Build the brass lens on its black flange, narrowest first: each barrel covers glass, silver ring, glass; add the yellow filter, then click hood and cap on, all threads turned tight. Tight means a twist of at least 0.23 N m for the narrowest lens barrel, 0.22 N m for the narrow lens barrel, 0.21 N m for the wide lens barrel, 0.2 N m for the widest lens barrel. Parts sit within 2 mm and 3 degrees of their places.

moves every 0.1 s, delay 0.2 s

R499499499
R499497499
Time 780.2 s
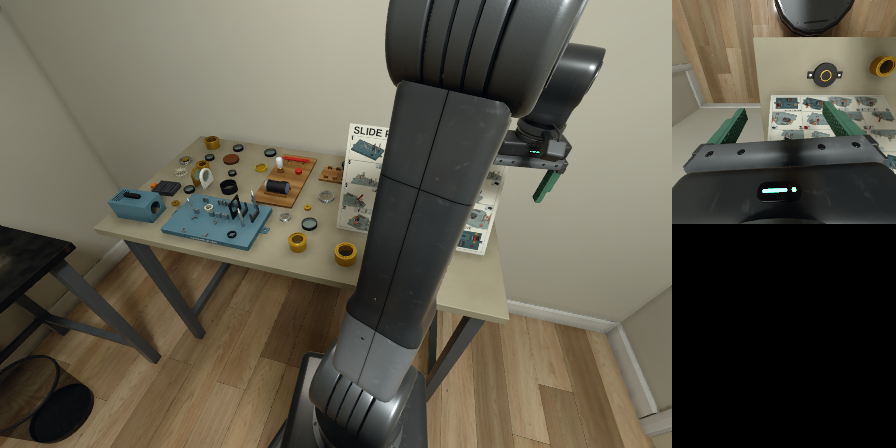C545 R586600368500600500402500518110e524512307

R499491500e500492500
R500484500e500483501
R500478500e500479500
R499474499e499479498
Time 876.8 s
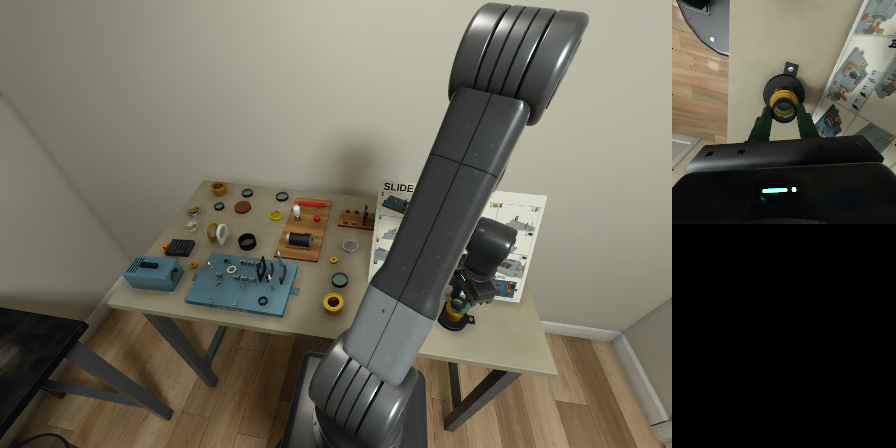C545 R578673350500600500483500599034e546528334

R499507499
R499503500
hold
hold
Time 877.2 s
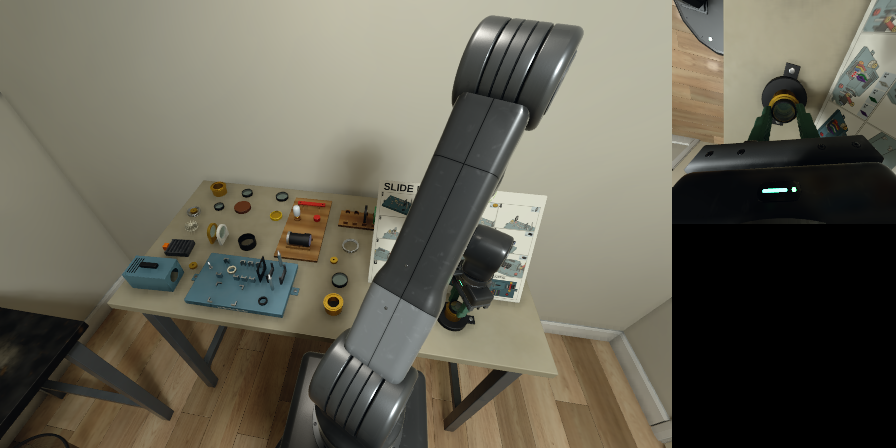C545 R578677350499600500483500599034e549531338

R499500499500500500515
hold
hold
hold
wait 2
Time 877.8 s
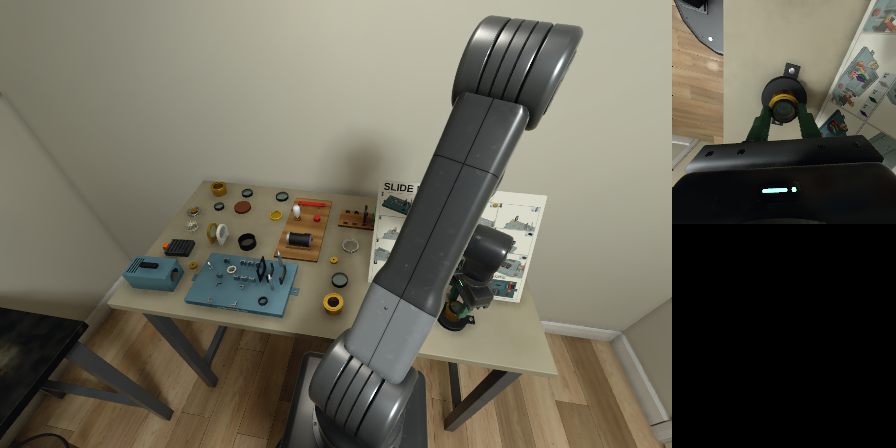C545 R578677350500600500483500599048e549531338

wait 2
R500491500500497499500
R499481502500494499500
R498470509500490499500
R498463517500487499510
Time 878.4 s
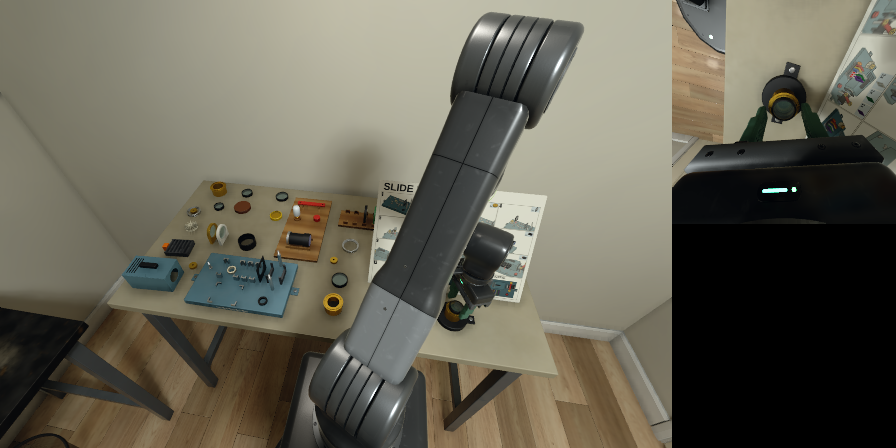C545 R578674350500600500480500598049e548530337

R497461526501487498500
R495462531501487498500
R495463533500486499500
R496463534500486499500
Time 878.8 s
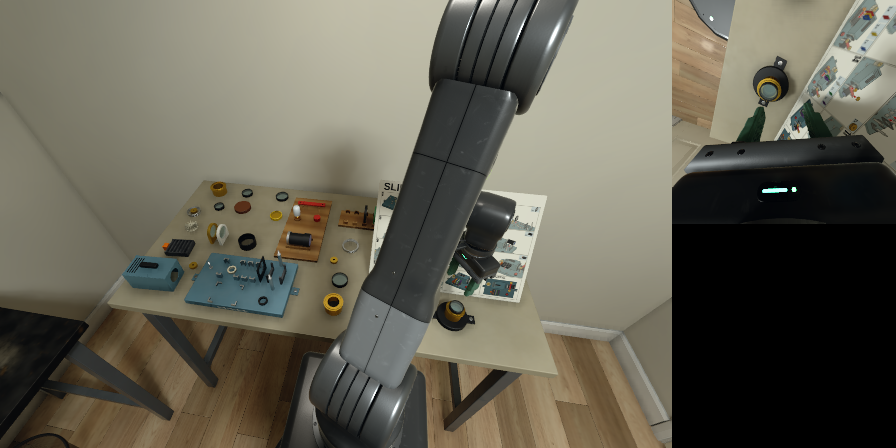C545 R577659359503600501462500592059e538522329

R496463534501486499500
R496464533501486499500
R496464534501487499500
R495464534501487499500
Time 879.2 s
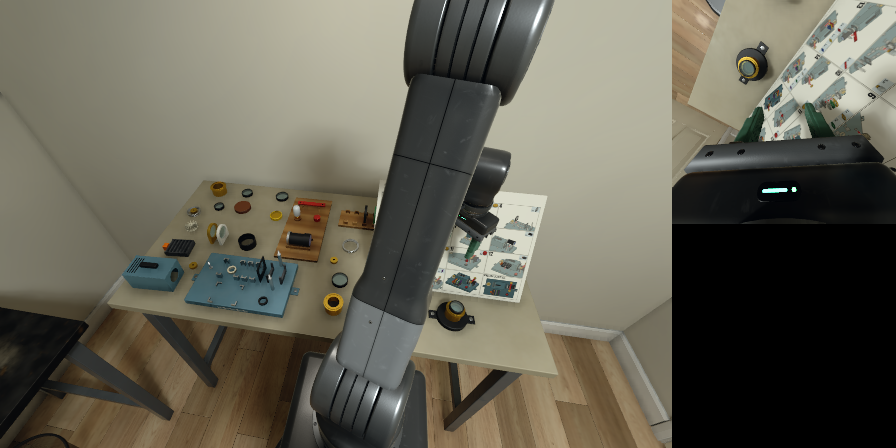C545 R576642375504600502443501582059e530519325

R495463534501487499500
R496463534501487500500
R496465532502487500500
R496468530502487499500
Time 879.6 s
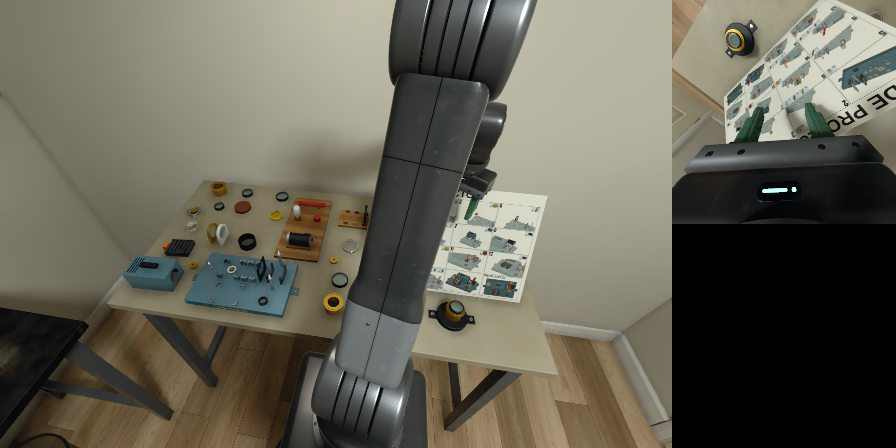C545 R574626390505600504427501569059e526517324

R497474523501489499500
R498483515501492499500
R499492507501496500500
hold
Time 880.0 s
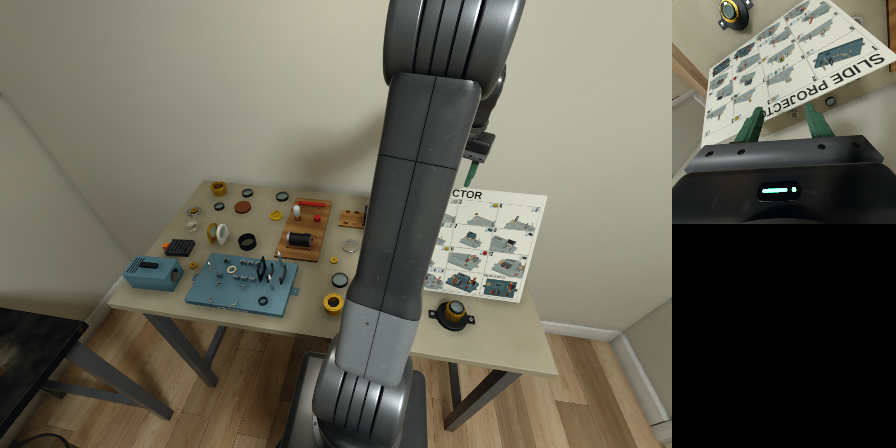C545 R573613402505600506416501554059e525518325

R499500499500500500500
hold
B500499500
B500491500
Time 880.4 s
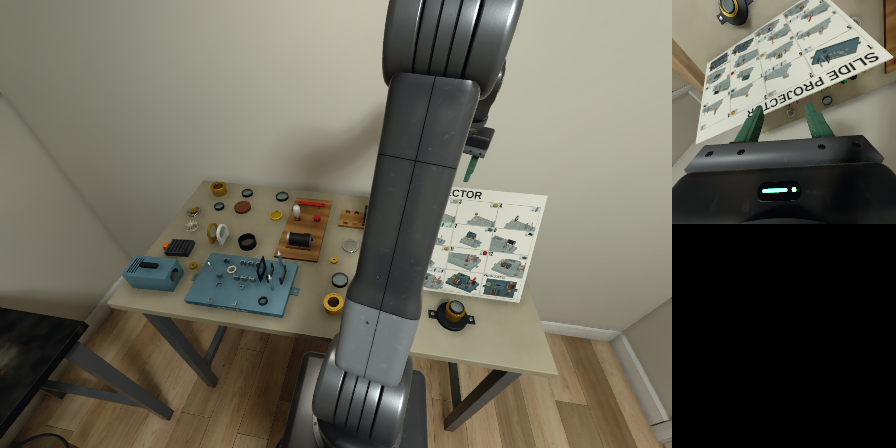C545 R573612403505600507415501552059e525518326

B500476500
R503499498 B500461500
B499452500
B499449500
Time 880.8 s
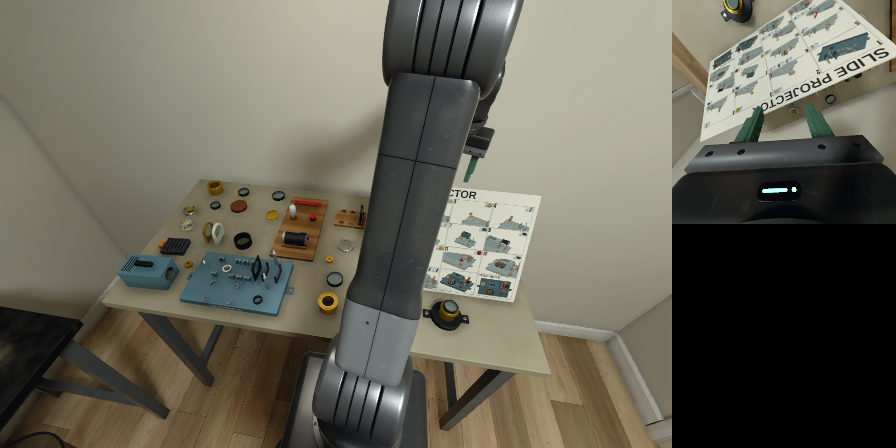C545 R573612403506600507415501552059e524518326

B500454500
B500465500
B500481500
hold
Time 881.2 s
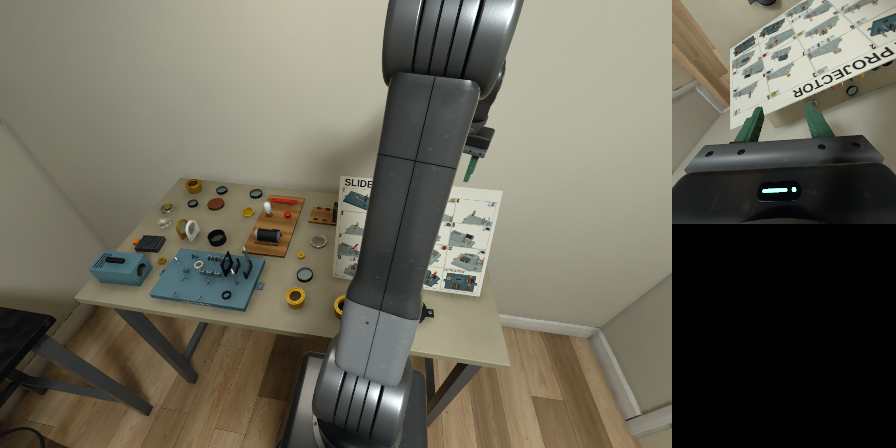C545 R572612403505600507415500552059e522518327

hold
hold
hold
hold
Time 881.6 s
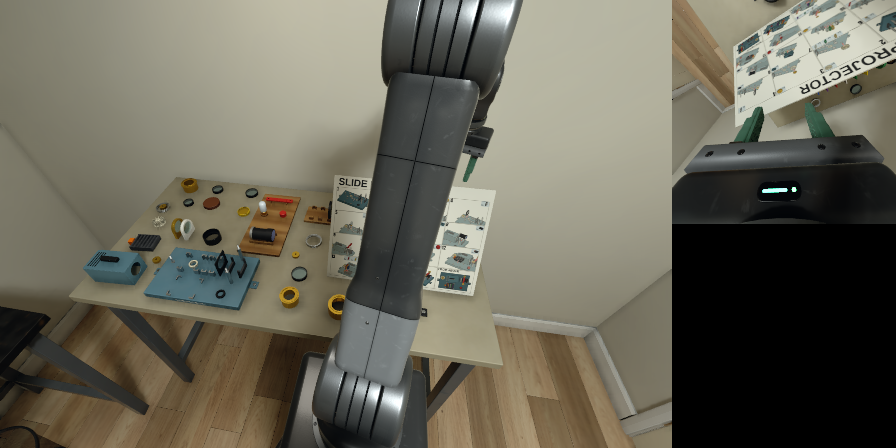C545 R572612403505600507415501552059e525518326

hold
hold
R499491499500497500500
R499483501501494500500
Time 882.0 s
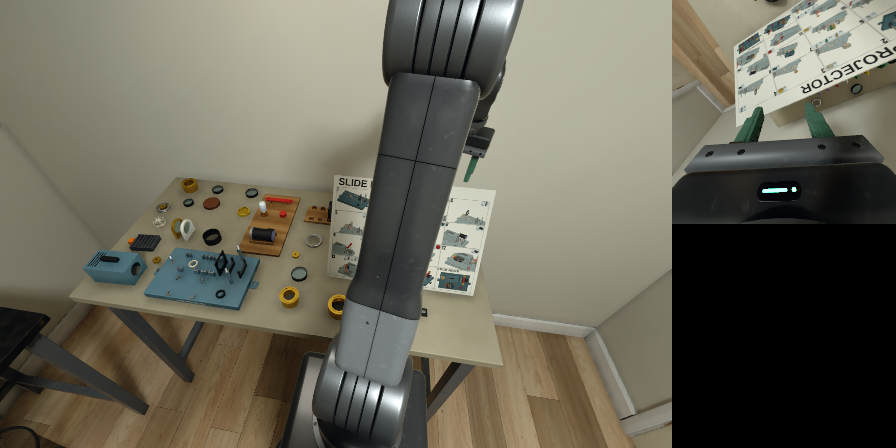C545 R573612403505600507415501552059e525518326

R499486507501492499500
R498497514501489499500
R497513524501488499500
R496527531501488499500
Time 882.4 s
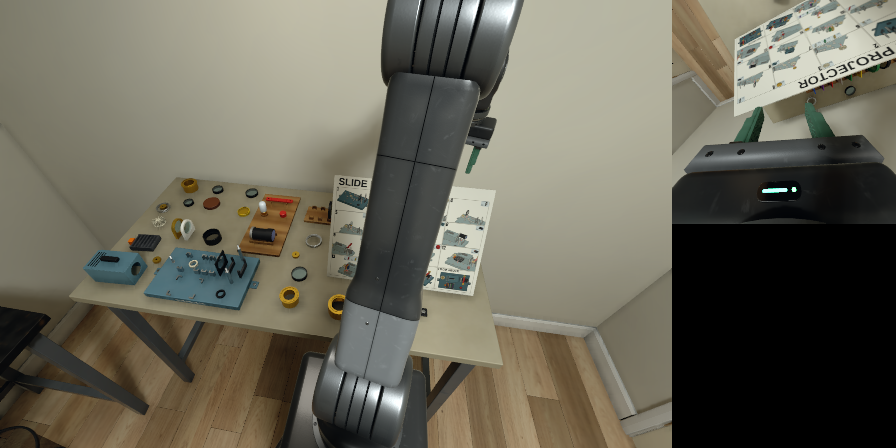C545 R573607406505600508410501543059e525518326

R495535535501488500500
R496538535502488500500
R496539535502488500500
R495539535502488500500
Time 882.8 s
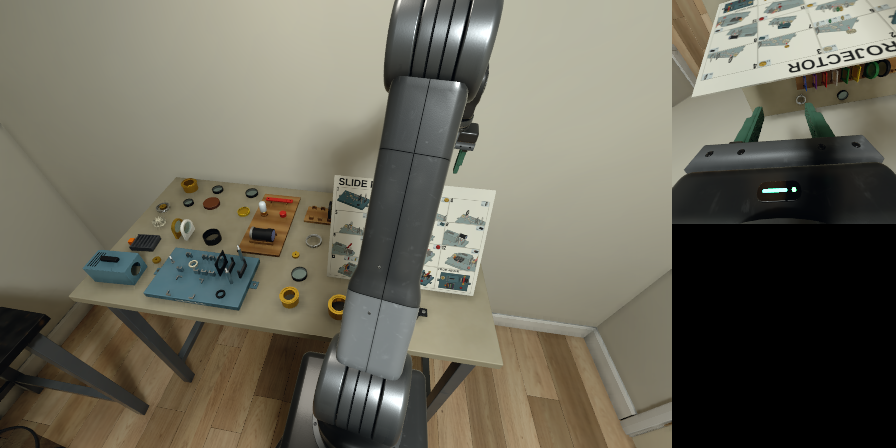C545 R571620420504599510403501526059e527524337

R495539536502488500500
R496538535502488500500
R496538535502488500500
R495539535503488500500
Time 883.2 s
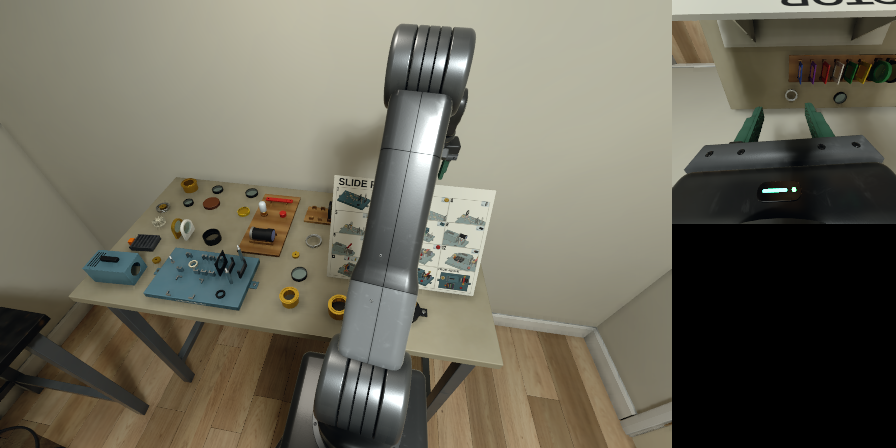C545 R569638436501599513400500507059e530535353

R495541533503488499500
R496543528502488499500
R497546519501488500500
R498546511502489501500
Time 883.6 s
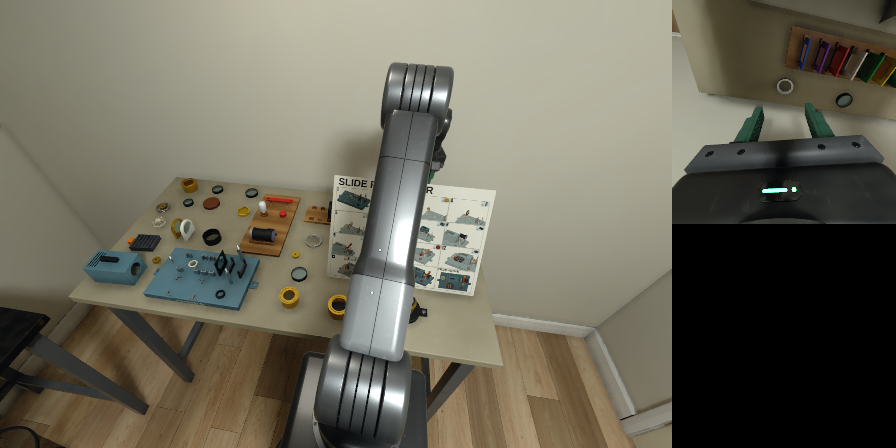C545 R568656451499599515401501488059e532551368

R499537505502491501500
R500524501501493500500
R500511499
hold
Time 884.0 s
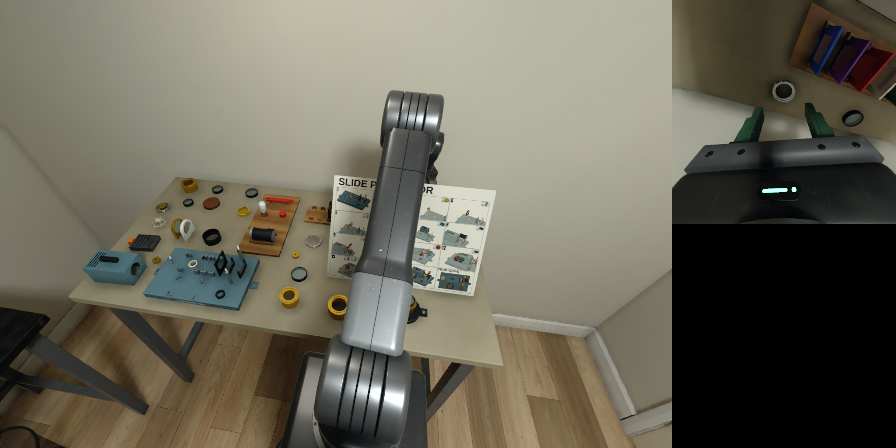C545 R567675456496599516404500473059e534564377

hold
hold
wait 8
R499505499
R499511500
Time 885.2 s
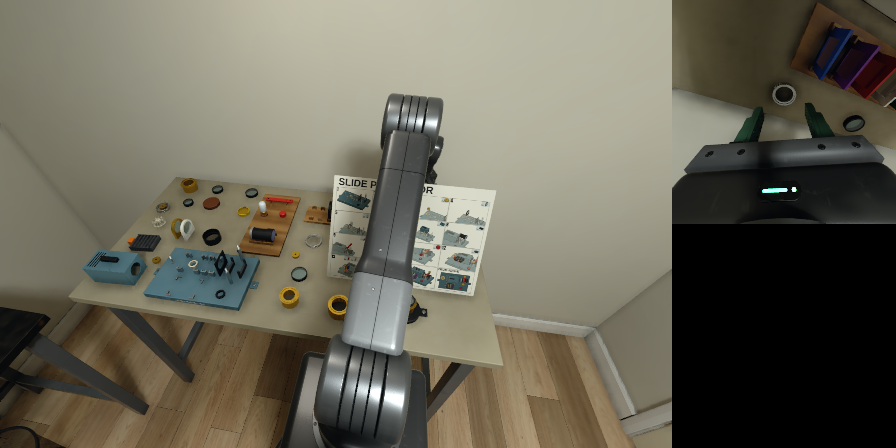C545 R567676456496599516404500471059e535566378

R499519500
R499523500
R499520500
R499514500
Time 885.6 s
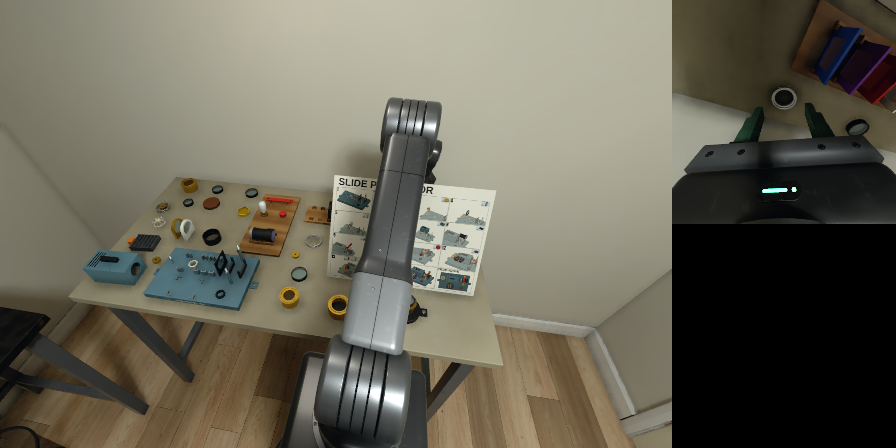C545 R567681456495599516404500471059e535569379

R499507499
hold
hold
R500499499501500500460
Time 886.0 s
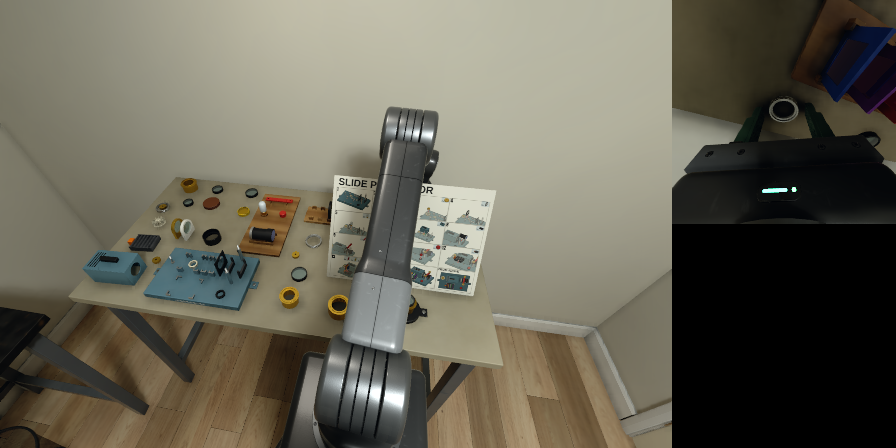C545 R567689456495599516404500471059e535574381

R500499499501500500460
R500499499500500500460
R499499499500500500460
R499499499500500500490
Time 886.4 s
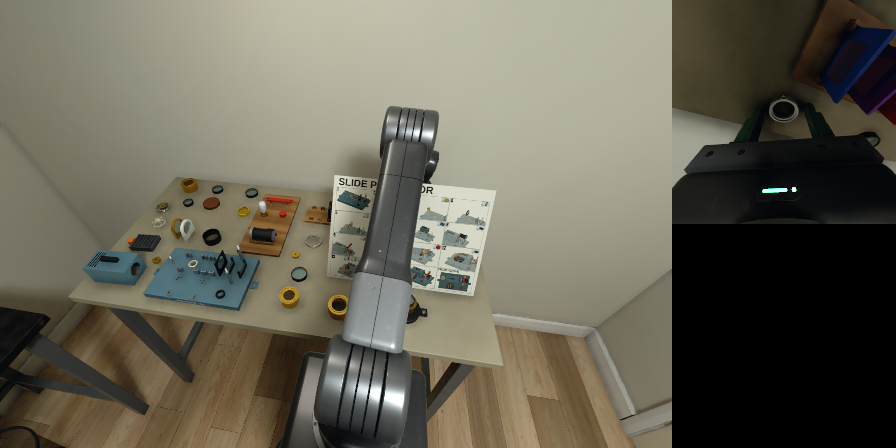C545 R567688456495598517404500471051e535573381

R499499499500500500490
R500499500500500500490
hold
R500499499
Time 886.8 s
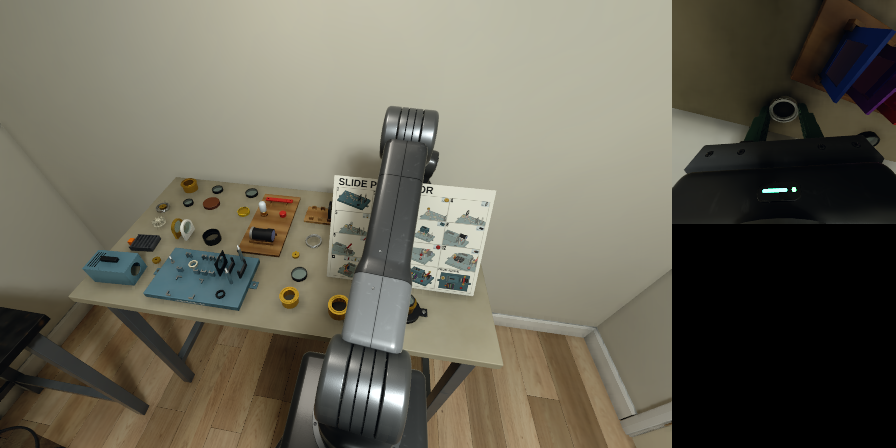C545 R566688456495598517404500471041e535573381

hold
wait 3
R499489499
R499478499
R499465498
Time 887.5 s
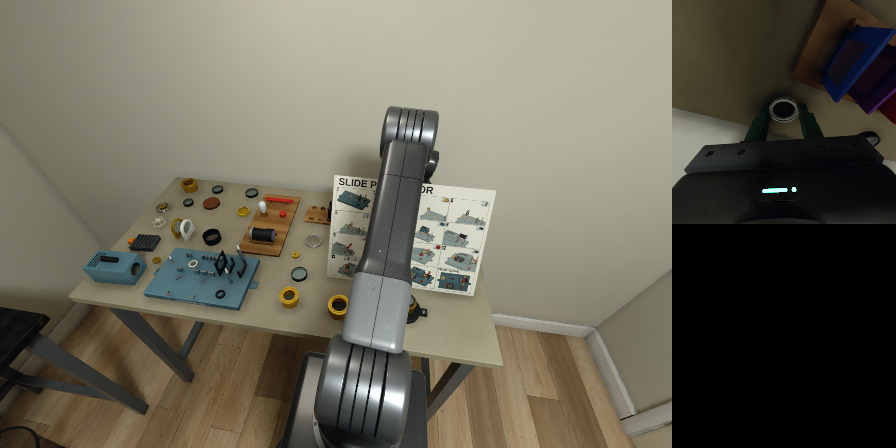C545 R567688456495599517404500471041e535573381

R499456495
R498450489
R497449483
R497449479
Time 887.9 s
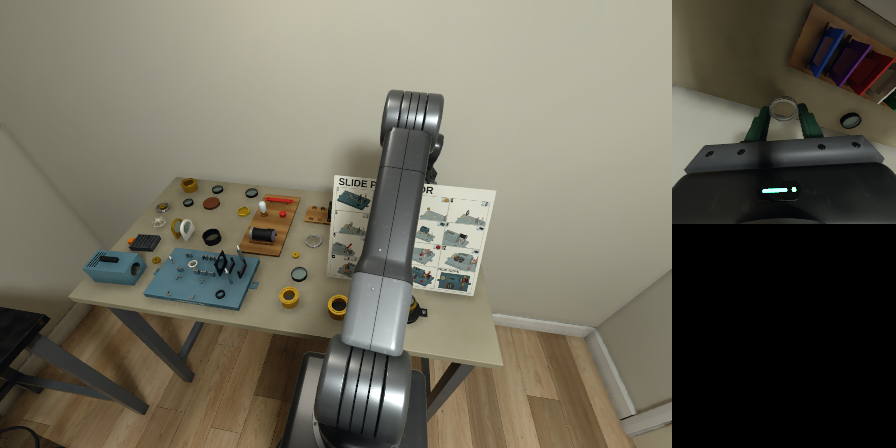C545 R566672455495598517404501471041e534564376

R496449477
R496450477
R495451476
R495452474
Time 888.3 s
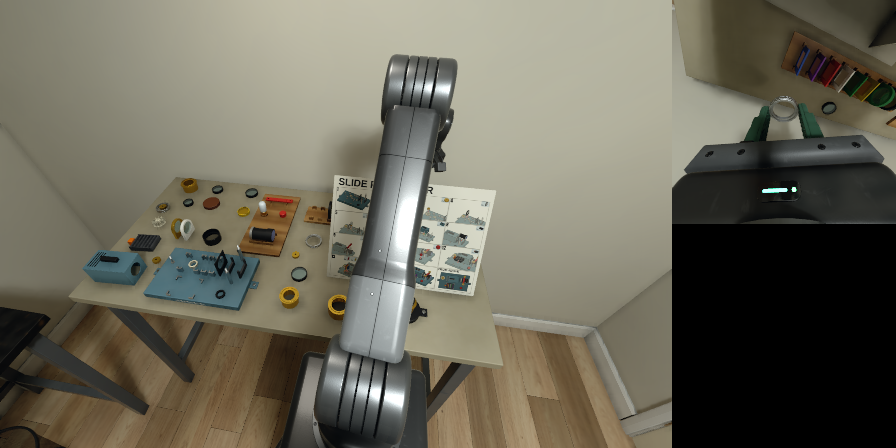C545 R565649446496598517404501472041e531547365

R495453472
R494456468
R493460463
R492467457
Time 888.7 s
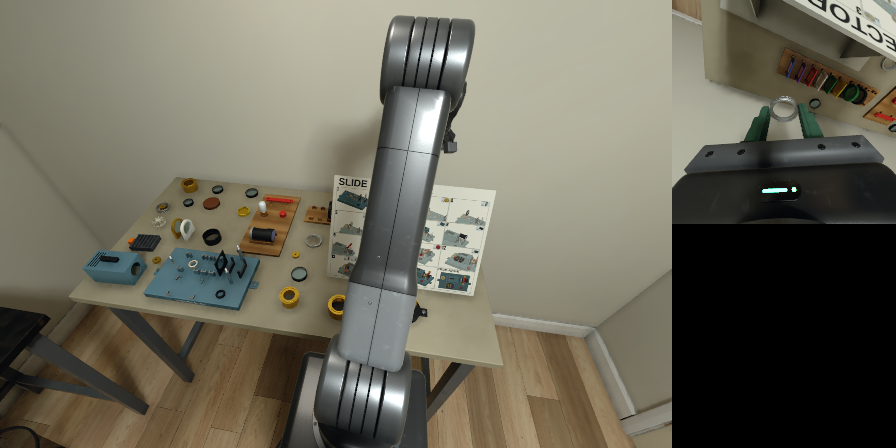C545 R563628434496598517404501472041e528533351

R491476453
R491488450
R490500447
R490510447
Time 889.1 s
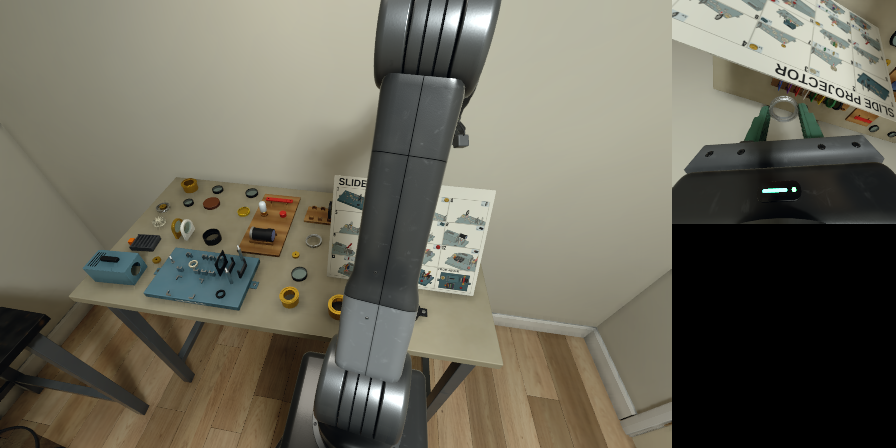C545 R559615415496598517404501471041e524521332

R491517449
R492522451
R491526453
R491530456
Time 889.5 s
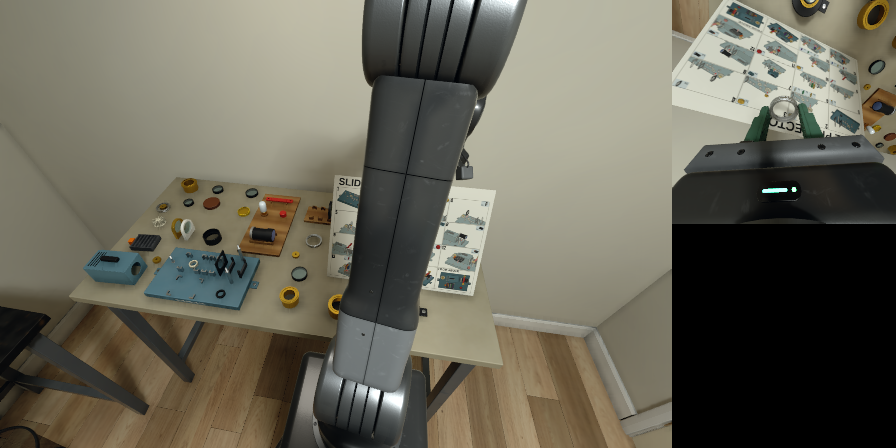C545 R555621393495598517404500472041e519514316

R492533458
R493536461
R494540464
R494542466
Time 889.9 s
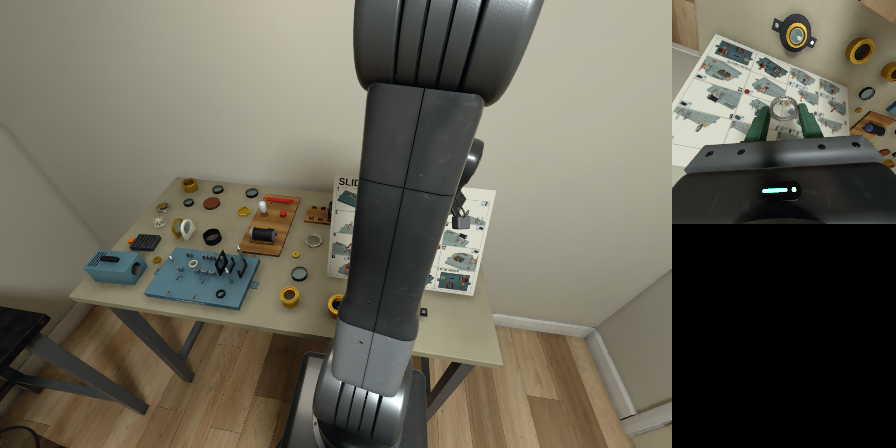C545 R551635373495598517404500472041e518512308

R494542469
R496541475
R497539483
R498532491
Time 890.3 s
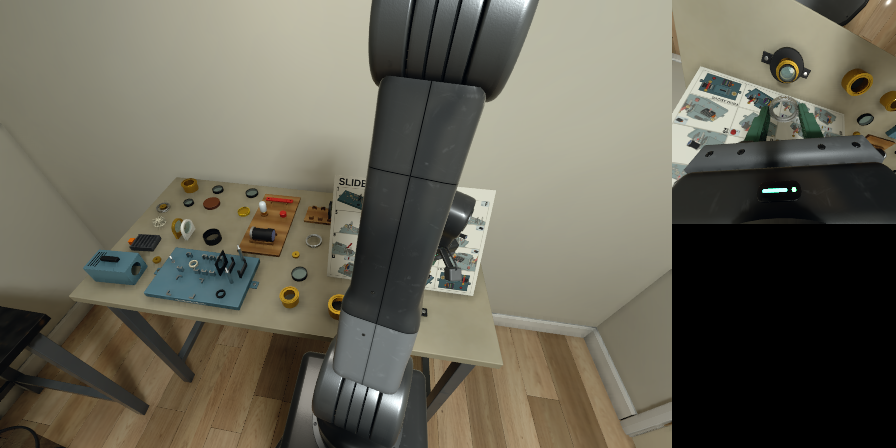C545 R549654359495598517404500471041e521514315

R499523497
R500512499
hold
hold
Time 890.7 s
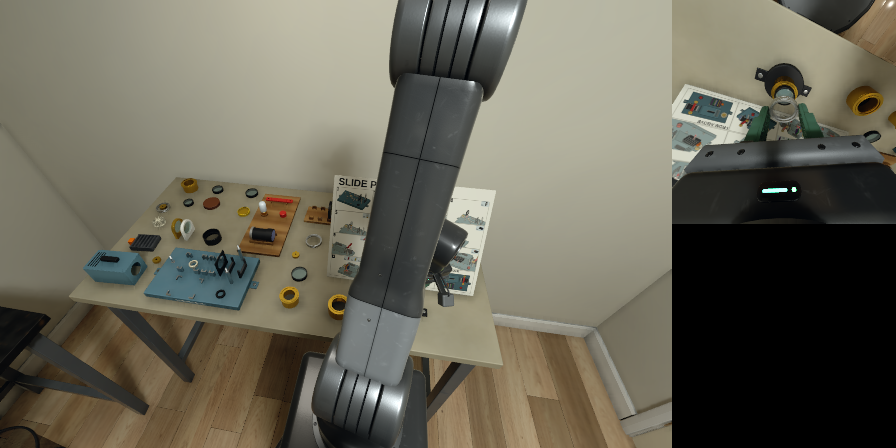C545 R548667356495598517404500471041e527520328

hold
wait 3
R499500501
hold
hold
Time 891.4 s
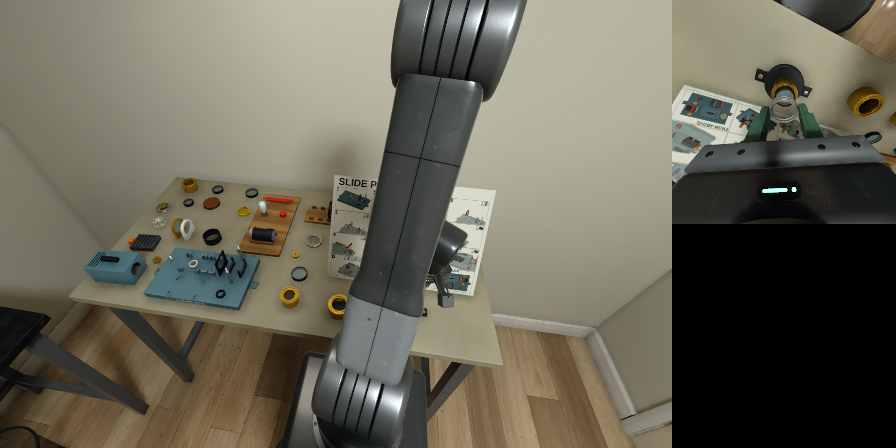C545 R548667356495598517404500471041e528520330

hold
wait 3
R499506499
R499512499
R499514499
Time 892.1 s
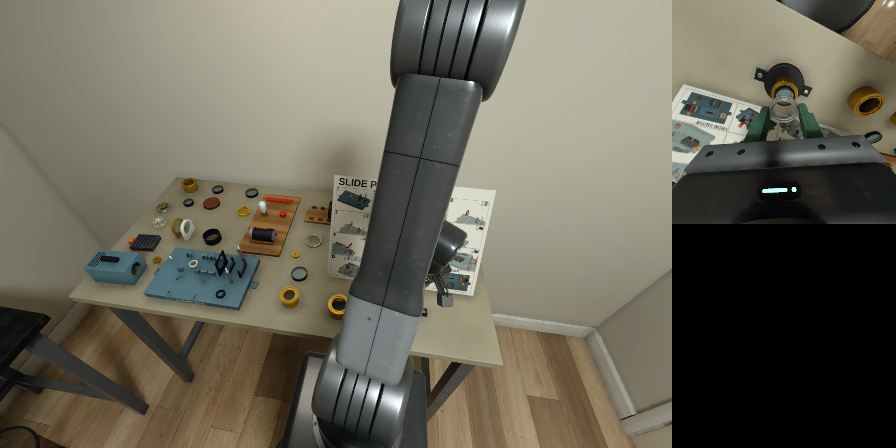C545 R548667356495598517404500471041e528520330

R499513499
R499511499
R499507499
R499503499
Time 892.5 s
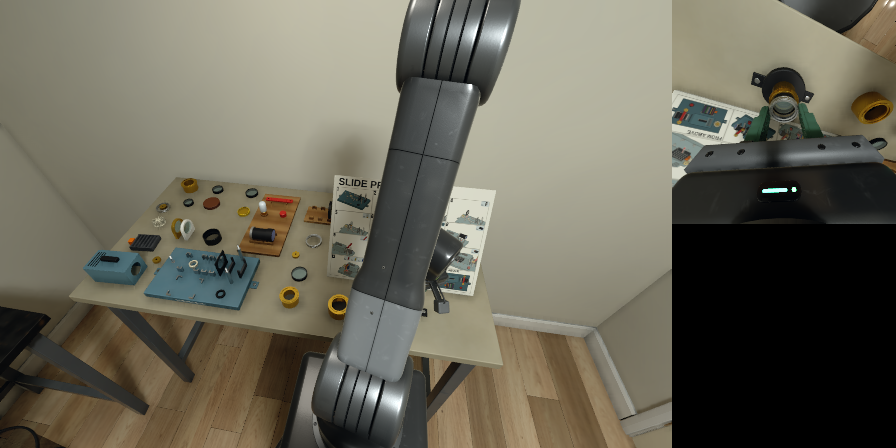C545 R548673356495598517404500471041e531524337

hold
hold
R500500500500500500514
hold
hold
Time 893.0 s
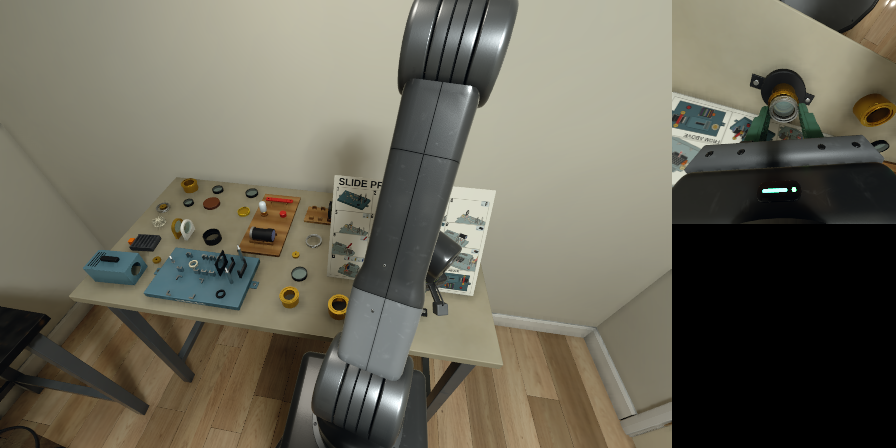C545 R548675356495598517404500471041e532526339

hold
hold
hold
R499491499
R496481501499501500500
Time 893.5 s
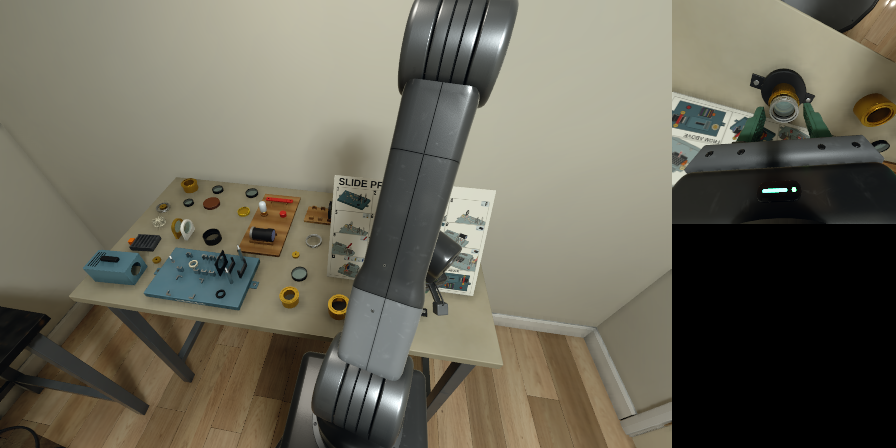C545 R548675356495598517404500471055e532526339

R488473508499502499500
R479471517498503499500
R470473525498503500500
R465476530499503500500
